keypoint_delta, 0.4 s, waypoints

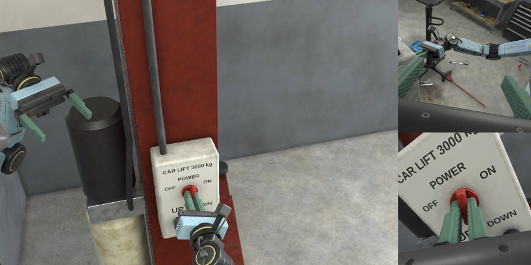R -47 757 804, -24 0 97, 92 32 23, 10. L -319 535 815, 69 35 -63, -67 -2 -74, 110. Camera 1936, -2 57 82, 100 4 0

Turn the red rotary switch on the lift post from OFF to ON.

R501499501512497502486507496 L500500500
